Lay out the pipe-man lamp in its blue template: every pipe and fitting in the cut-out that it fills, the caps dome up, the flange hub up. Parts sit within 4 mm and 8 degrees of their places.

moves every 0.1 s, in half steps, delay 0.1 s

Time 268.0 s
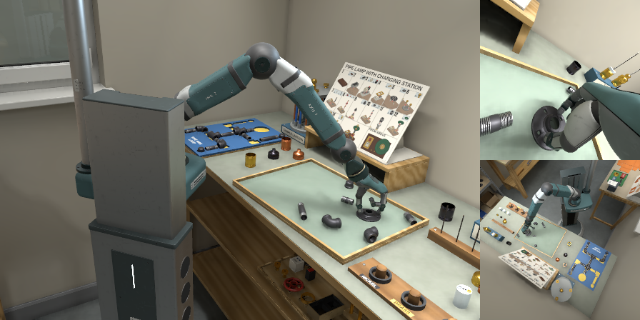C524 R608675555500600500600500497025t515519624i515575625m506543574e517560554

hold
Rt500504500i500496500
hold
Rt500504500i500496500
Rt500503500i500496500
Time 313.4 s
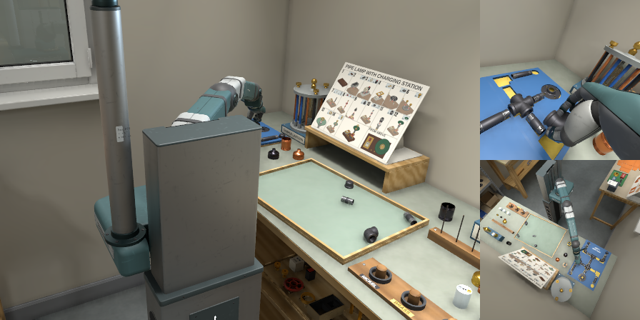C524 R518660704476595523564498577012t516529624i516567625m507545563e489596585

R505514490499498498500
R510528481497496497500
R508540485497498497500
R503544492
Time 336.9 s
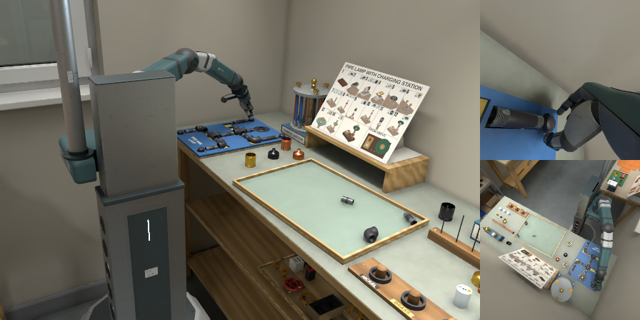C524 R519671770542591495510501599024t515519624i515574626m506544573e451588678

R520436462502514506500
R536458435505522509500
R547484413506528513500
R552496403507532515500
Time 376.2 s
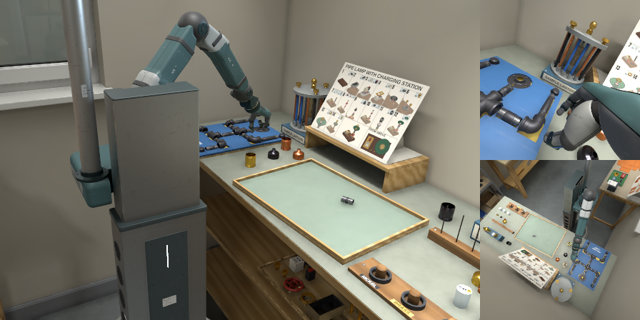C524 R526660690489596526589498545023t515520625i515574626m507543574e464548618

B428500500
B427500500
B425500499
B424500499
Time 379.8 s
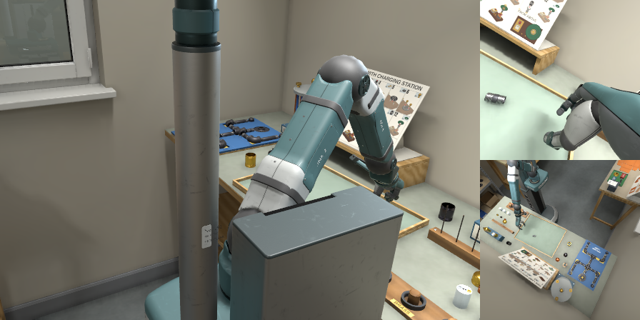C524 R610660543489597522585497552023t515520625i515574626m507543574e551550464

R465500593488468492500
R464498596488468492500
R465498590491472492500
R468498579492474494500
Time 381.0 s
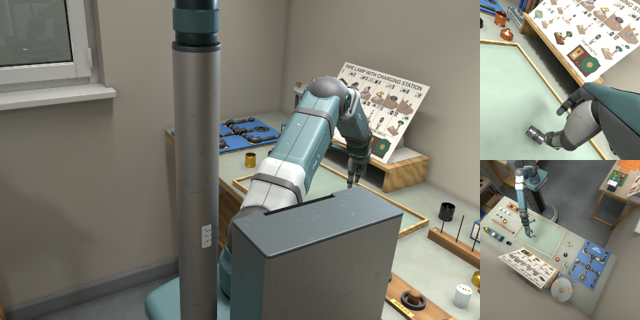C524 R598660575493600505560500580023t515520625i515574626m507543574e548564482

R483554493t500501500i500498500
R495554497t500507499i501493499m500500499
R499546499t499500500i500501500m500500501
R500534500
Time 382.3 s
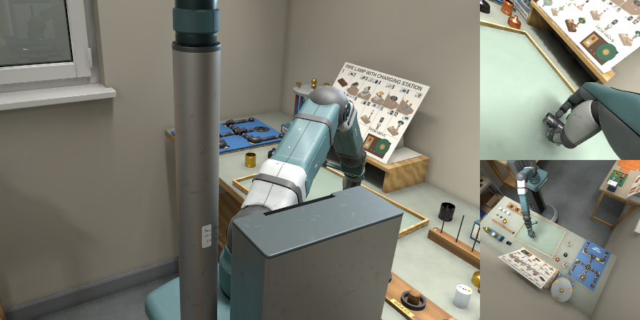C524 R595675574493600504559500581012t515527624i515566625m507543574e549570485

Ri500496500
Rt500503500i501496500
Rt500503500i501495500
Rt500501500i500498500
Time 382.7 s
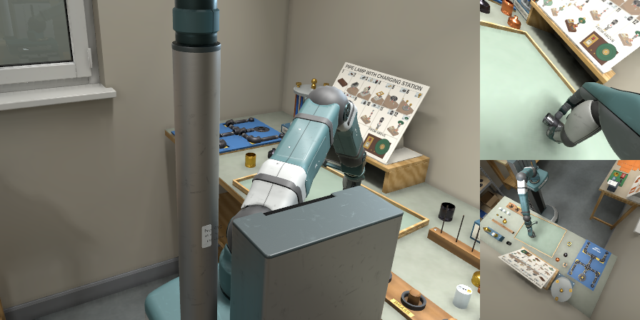C524 R595675574493600505559500581008t515530624i516563626m507543574e549570485

Rt500506498i500494498m500500498
Rt501511497i501489496m500500497
Rt501512496i502489496m500500497
Rt501513496i502488496m500500497
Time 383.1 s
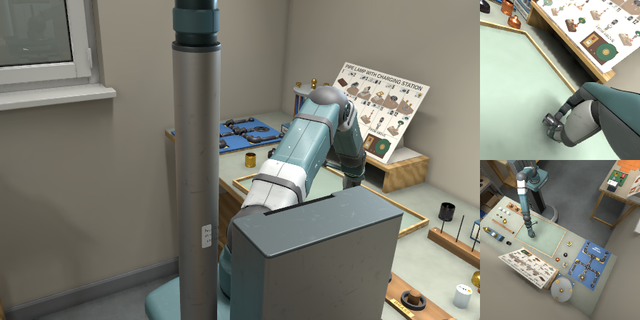C524 R595675574493600504559500581007t515530624i515561625m507543572e549570485

Rm500500497
Rm500500497
Rt501512497m500500497
hold
R500488500m500500497
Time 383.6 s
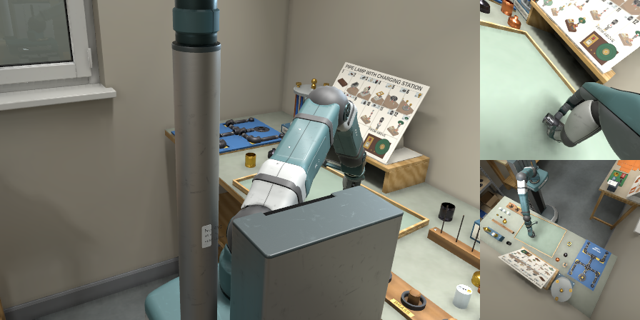C524 R595675574493600504559500581006t516531624i516561625m507544568e549570485

R500470500
R499450493m500500497
R497434481500502500500
R497438454501506501500
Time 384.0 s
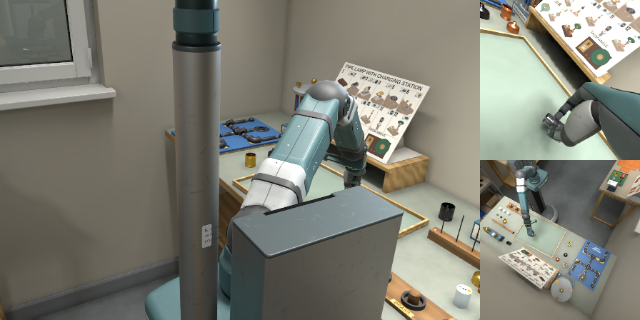C524 R595668573493600505559500581006t516531624i516561625m507544565e548567483

R494460420504514504500m500501498
R491480396505518506500
R491492388504518504500
R492500385504520504500
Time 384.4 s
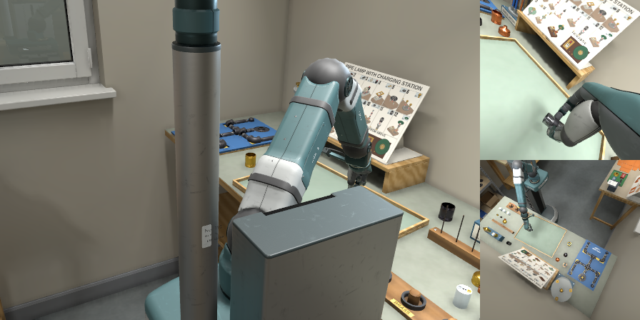C524 R593660556491599509567499574007t516531624i516561625m507545563e545553473

R492502382505522506500
R493500386502522506500
R494500393502520506500
R494502406503518503500
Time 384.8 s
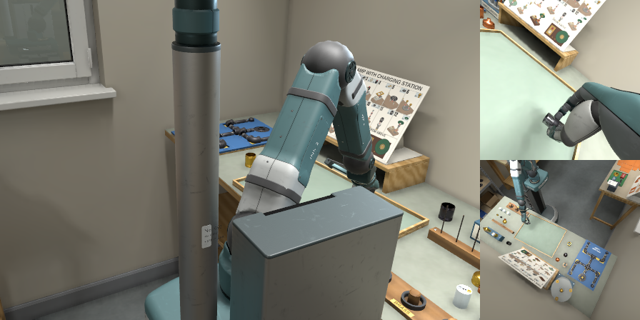C524 R591660532489598514578499563007t516531624i516561625m507545563e543542461

R497502418503516503500
R498500440501512504500
R500500470500506503500
hold
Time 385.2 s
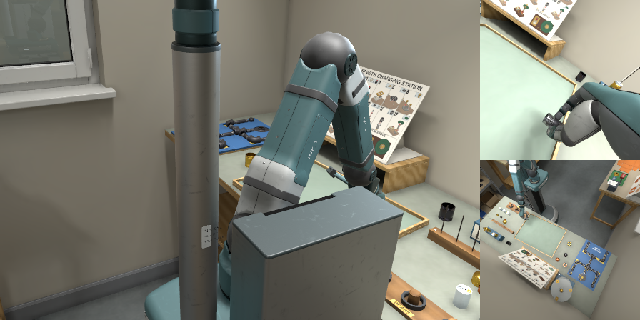C524 R590660517489598517584500554007t516531624i516561625m507545563e540537453

hold
R501500499500500500500
hold
hold
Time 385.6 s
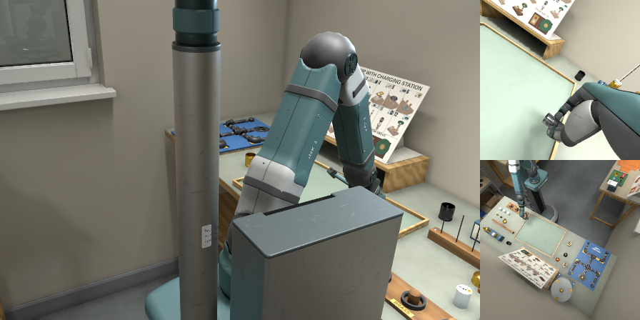C524 R591660517489598517584500554007t516531624i516561625m507545563e540537452

B501500500
B504500500
B509500500
B515500500
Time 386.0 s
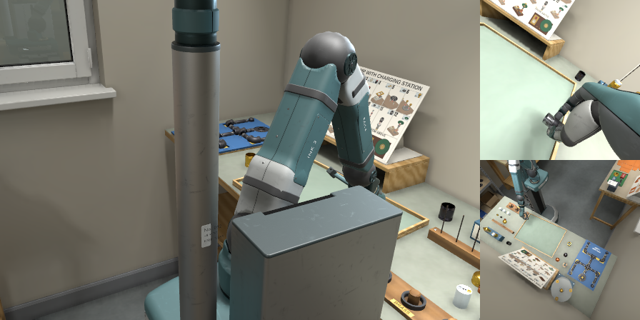C524 R590660518489598517584500554007t516531624i516561625m507545563e540537453

B520500500
B525500501
B530500501
B535500501
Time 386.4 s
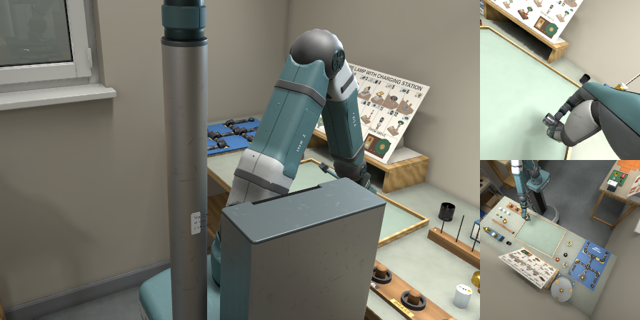C524 R586660526489598517584500554007t516531624i516561625m507545563e536537460

B539500501
B543500501
B547500501
B551500501
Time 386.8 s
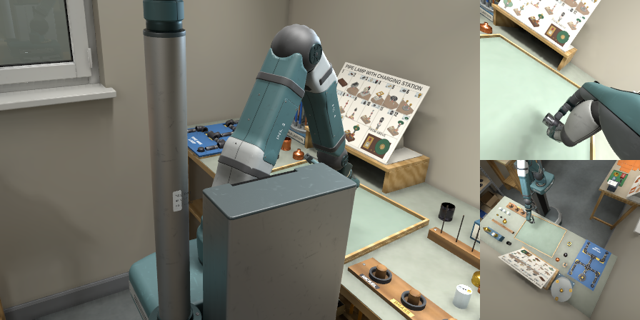C524 R577660541489598517584500554007t516531624i516561625m507545563e528537474

B555500501
B559500501
B562500501
B565500501
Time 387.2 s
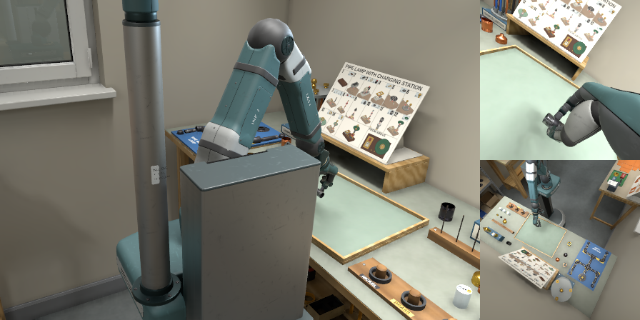C524 R565660562489598517584500555007t516531624i516561625m507545563e517537494

B567500501
B569500501
B572500501
B573500502
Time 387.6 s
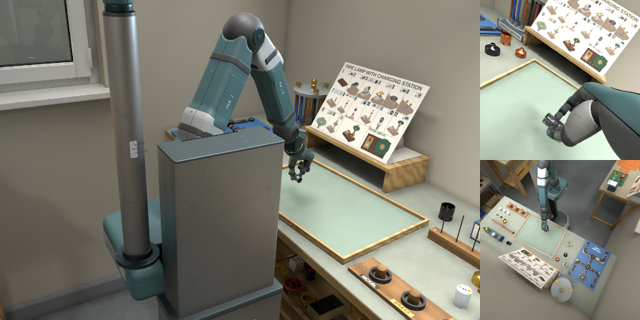C524 R551660587489598517584500555007t516531624i516561625m507545563e503537519

B575500502
B576500502
B576500501
B576500501
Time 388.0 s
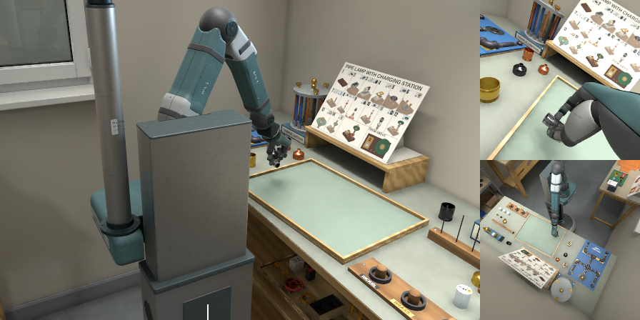C524 R534660616489598517583500555007t516531624i516561625m507545563e487537547

R500498500 B577500502
B577500502
B576500502
B574500501
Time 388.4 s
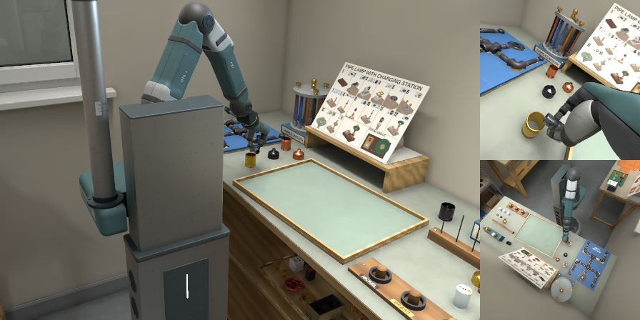C524 R518660645489598517583500556007t516531624i516561625m507545563e471537575

B573500501
Rt502513496 B572500501
B570500502
B567500502
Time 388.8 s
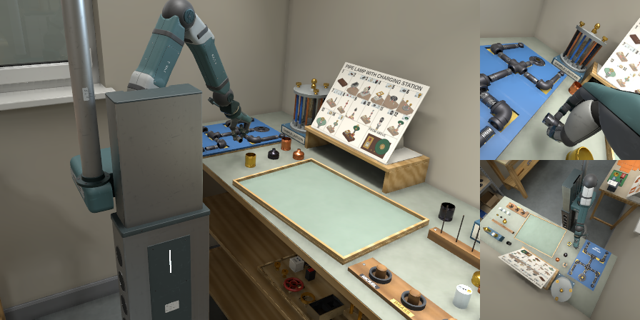C524 R502660672489598517583500556007t516531624i516561625m507545563e455537602

B564500501
B562500501
B558500501
B555500501
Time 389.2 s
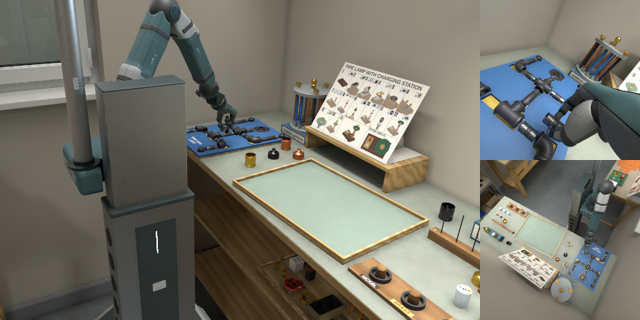C524 R488660695489598517583500556007t516531624i516561625m507545563e441537626

B551500501
B547500501
B543500501
B539500501
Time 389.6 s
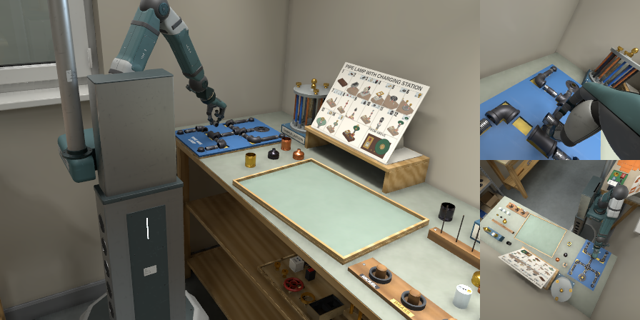C524 R477660714489598517583500556007t516531624i516561625m507545563e430537645

B534500501
B529500500
B524500500
B520500500
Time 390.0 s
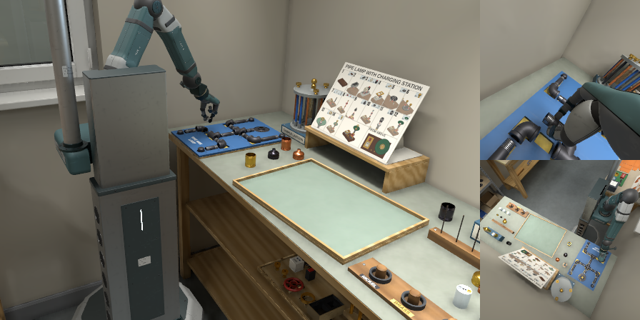C524 R470660726488598517582500557007t516531624i516561625m507545563e422537658

B515500500
B509500500
B504500500
hold
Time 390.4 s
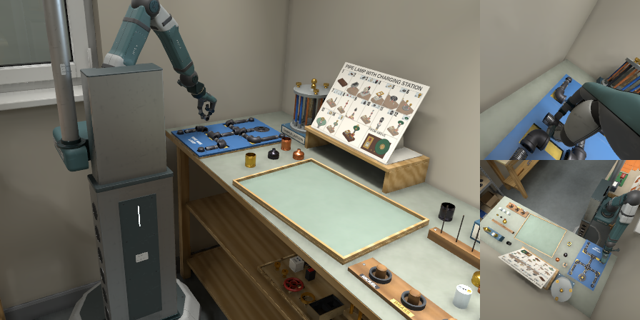C524 R466660731488598517582500557007t516531624i516561625m507545563e418537664

hold
hold
R508502475501506502500
R514506452501512502500
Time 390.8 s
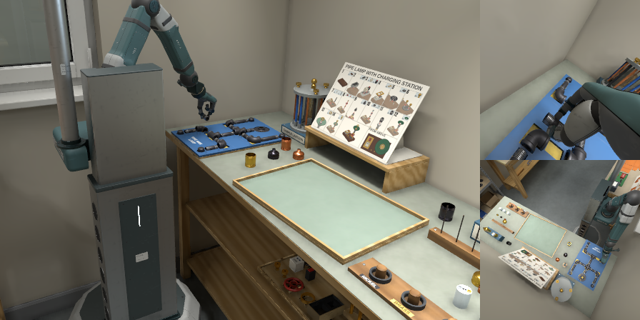C524 R467660730488598517583500556007t516531624i516561625m507545563e418537664

R516524450503512500500
R513544466502510499500
R509552482
R504548492
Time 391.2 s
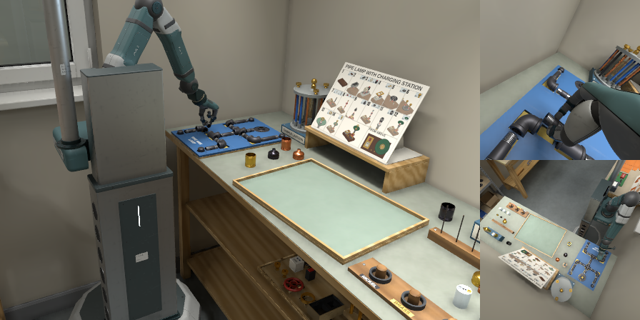C524 R470667722490598519587500549007t516531624i516561625m507545563e422538664

R500536497
R499526498
R500514500
R502506499
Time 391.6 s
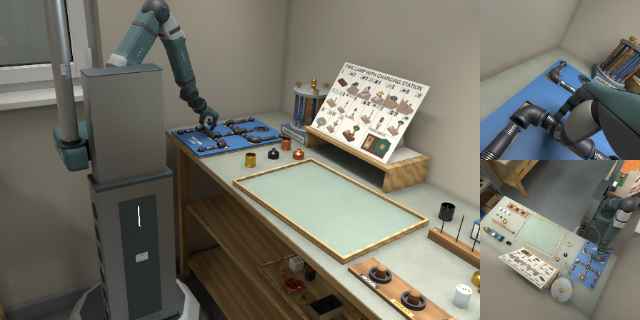C524 R470674721490598519587500549007t516531624i516561625m507545563e426543668

R502500496500502500500
R503500495
hold
R502500499
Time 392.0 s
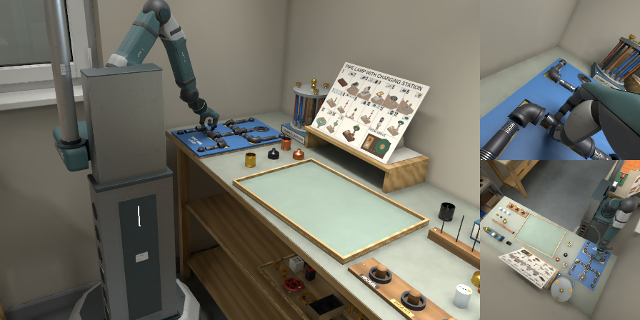C524 R470674721490598519587500549007t516531624i516561625m507545563e427543668

R500502497
hold
R500502500
R500502500t500513496
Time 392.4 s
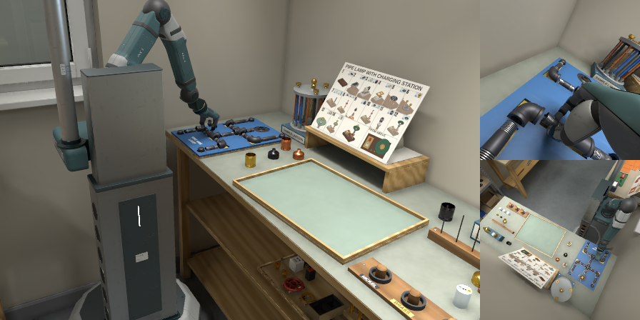C524 R470674720490598519587500549007t516531624i516561625m507545563e427543668

hold
hold
Rt500506498i501494498
Rt501500500i500499500
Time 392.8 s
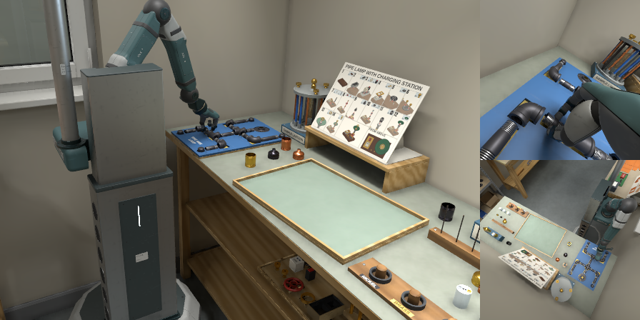C524 R470675720490598519587500549007t516531624i516561625m507545563e427543668

Rt500498500i500502500
Rt500496500i500504500
Rt500490500i500511500m500500502
R500498500t499480500i500522500m500499507
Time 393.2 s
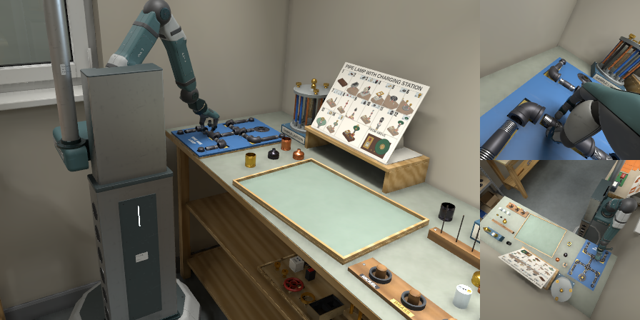C524 R470675720490598519587500549012t516528624i516564625m507545563e428543668

Rt499483500i500518500m499498508
Rt499489500m499499507
Rm499500505
R498500501
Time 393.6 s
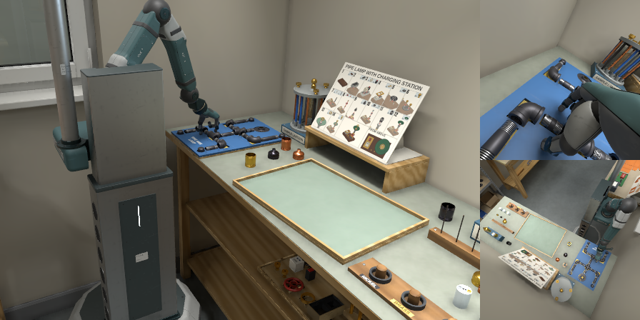C524 R470674720490598519587500549038t515510624i516584625m506543571e427543668

hold
Rm500500501
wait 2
R502486499
R502462499
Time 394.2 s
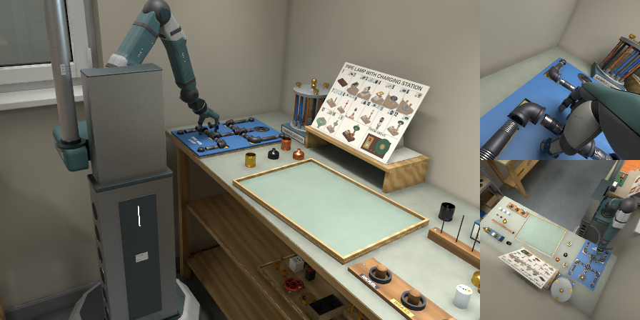C524 R470674720490598519587500549039t515509624i516584625m506543574e427543668

R501436494
R497416487497500500500
R497408471493500501500
R497410450488498502500
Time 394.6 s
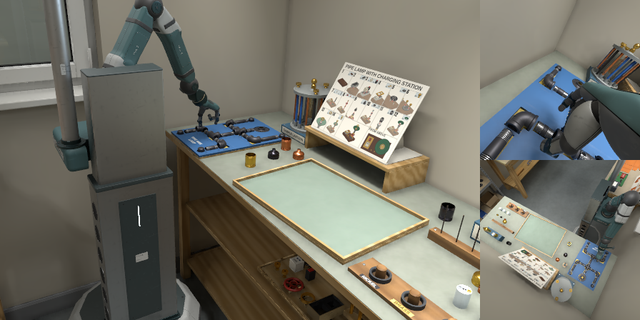C524 R470662719490598519587500549039t515509624i516584625m506543574e420536661

R497426427484498503500
R497448409480498504500
R497470403478498505500
R497488403480500507500
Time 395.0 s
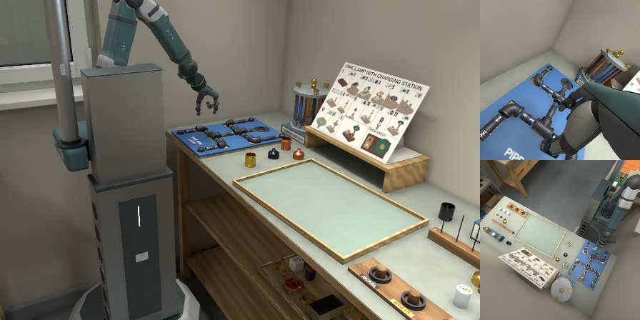C524 R469647705489599508587506549039t515509624i516584625m506543574e407528645

R498498410482500507500
R499502420484500506500
R499502430487500506500
R500502440489502506500
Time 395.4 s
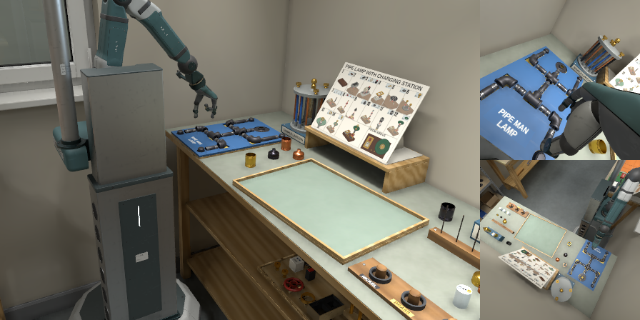C524 R468645686485599496586516548039t515509624i516584625m506543574e401526638

R502502459493502504500
R503502479
R504500492498500501500
hold
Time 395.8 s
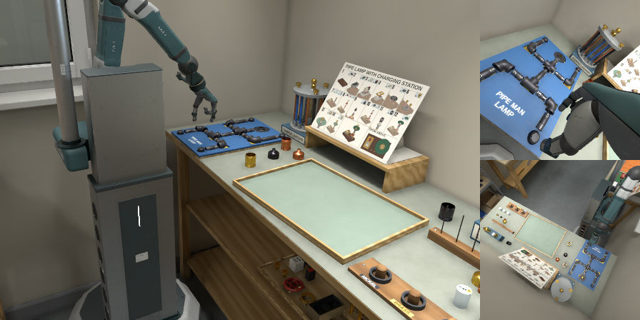C524 R468645678482598491586520546039t515509624i516584625m506543574e399526636

hold
R500500500
hold
hold
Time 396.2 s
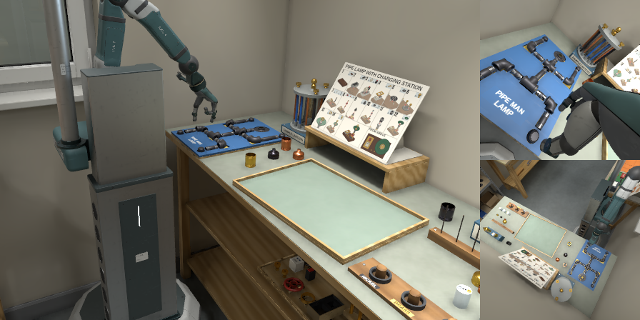C524 R468645677482598490586521546039t515509624i516584625m506543574e399526636

hold
hold
hold
hold
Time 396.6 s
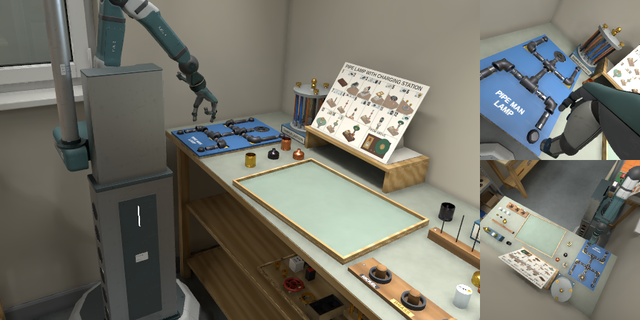C524 R468645677482598490586521546039t515509624i516584625m506543574e399526636

done
